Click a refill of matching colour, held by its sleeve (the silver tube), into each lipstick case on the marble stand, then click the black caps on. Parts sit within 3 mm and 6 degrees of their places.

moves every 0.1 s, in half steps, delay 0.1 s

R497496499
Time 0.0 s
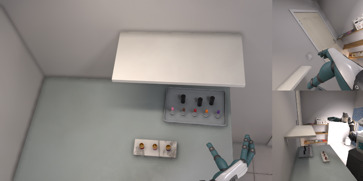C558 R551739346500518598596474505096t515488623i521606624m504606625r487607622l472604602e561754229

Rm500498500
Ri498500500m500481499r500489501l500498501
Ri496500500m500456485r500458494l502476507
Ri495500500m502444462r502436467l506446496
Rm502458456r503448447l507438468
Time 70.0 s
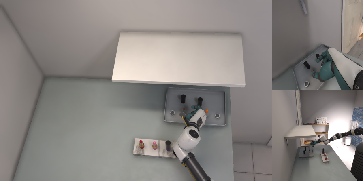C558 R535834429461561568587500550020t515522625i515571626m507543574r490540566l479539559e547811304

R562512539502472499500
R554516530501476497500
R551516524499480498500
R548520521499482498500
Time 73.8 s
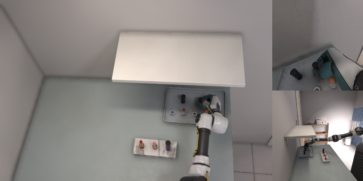C558 R549848446444564552569500573009t515530624i515563625m507544568r490540561l479540555e526809328

hold
R493480494m500500497r500501497l500500498
R490456496
R476434490m500500497l500501498
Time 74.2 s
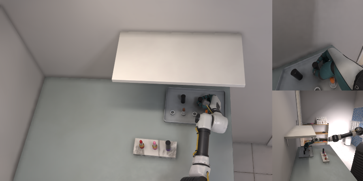C558 R548845446444564552569500573009t515530624i515563625m507544565r491541557l479540552e527810327

R457428481
R438430471m500501498r499501499l500501499
R420436459500502500500
R409442449500504500500
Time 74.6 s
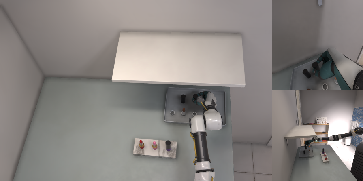C558 R538833442445565553569500572009t515530624i515563625m507545563r490542556l478541551e536812317

R400452437500506500500r500502499
R399458434501508502500
R397466430501512502500
R399470429501514502500
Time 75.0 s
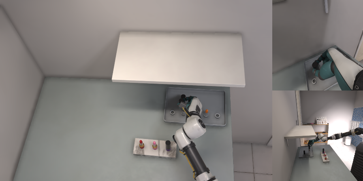C558 R519825430449565556574500568009t515530624i515563625m507545563r490543556l478541551e545811308

R400474427501518502500
R401476424501520502500
R404480425500522500500
R409482427500522500500
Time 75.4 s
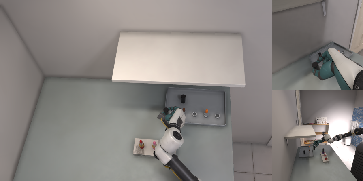C558 R501821415456564563582499557009t515530624i515563625m507545562r490543556l478541551e538822305

R413488430498524501500
R417492431498524501500
R416496429498524501500
R419502425500524500500
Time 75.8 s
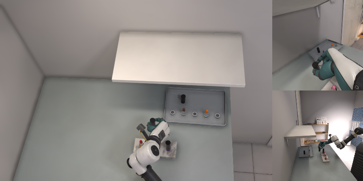C558 R486820402467564569590500543009t515530624i515563625m507545562r490543556l478541551e505844305

R424508426500522500500
R443516437500518500500
R461520453498512501500
R481516475
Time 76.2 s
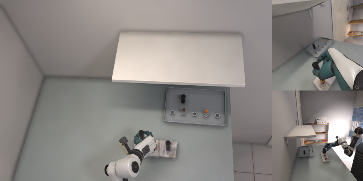C558 R475822390476564573595500531009t515530624i515563625m507545562r490543556l478541551e476851295

hold
hold
hold
hold
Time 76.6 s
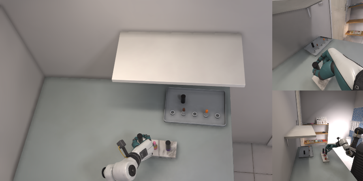C558 R475824389476564573595500531009t515530624i515563625m507545562r490543556l478541551e475852293

hold
R499496498
R500498500
hold
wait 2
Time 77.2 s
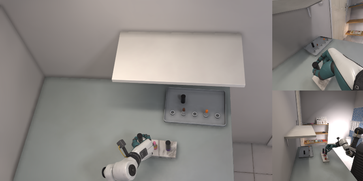C558 R475824389476564573595500531009t515530624i515563625m507545562r490543556l478541551e475852293

R499498498
R500504500
R500514500
R499524498
R499528498
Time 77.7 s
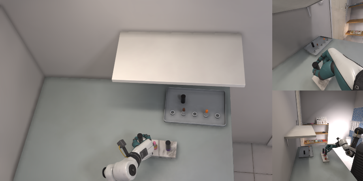C558 R475826390476564573595500531009t515530624i515563625m507545562r490543556l478541551e476852292

R499528498
R499524498
R498518496
R498508496
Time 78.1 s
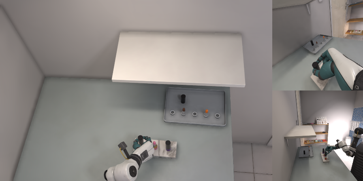C558 R475832390476564573595500531009t515530624i515563625m507545562r490543556l478541551e478854288

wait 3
R499496498
hold
hold
R499496498
hold
hold
R499500498
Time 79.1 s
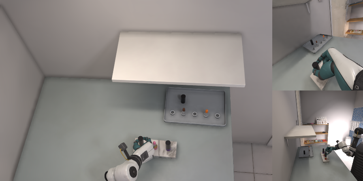C558 R475833390476564573595500531009t515530624i515563625m507545562r490543556l478541551e478854288

R499504498
R499508498
R499508498
R499506498
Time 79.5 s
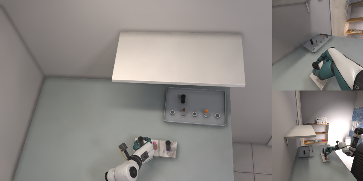C558 R475834390476564573595500531009t515530624i515563625m507545562r490543556l478541551e479854287

R498504496
R498504496
R498504496
R499506498
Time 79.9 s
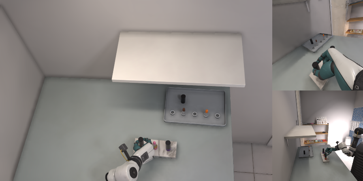C558 R475836390476564573595500531009t515530624i515563625m507545562r490543556l478541551e479854286

R499508498
hold
Rt499509497i502488496
hold
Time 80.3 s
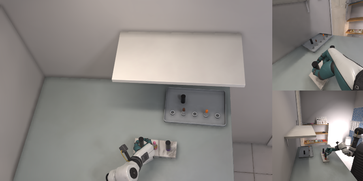C558 R475836390476564573595500531009t517531624i516564625m507545562r490543556l478541551e480854285

hold
R499496498
R499490498
R497484499
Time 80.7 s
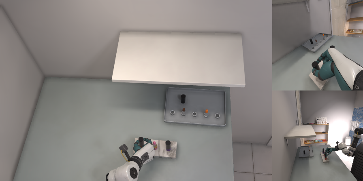C558 R475836390476564573595500531010t516530624i516563625m507545562r490543556l478541551e480854286

R497478497
R498482496
hold
hold
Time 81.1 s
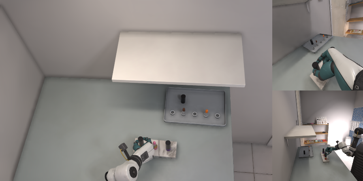C558 R475834390476564573595500531010t515530624i516563625m507545562r490543556l478541551e479854287

hold
R498500496
R498504496501500502500
R498508496
R499508498
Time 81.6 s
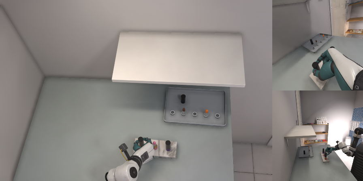C558 R475835390476564573595501531010t515530624i516563625m507545562r490543556l478541551e479854286

R499506498
R499504498
R498504496
R498508496
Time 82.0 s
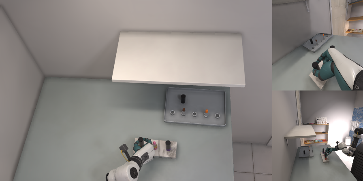C558 R475836390476564573595501531010t516530624i516563625m507545562r490543556l478541551e480854285

hold
hold
R497504499498500501500
hold
hold
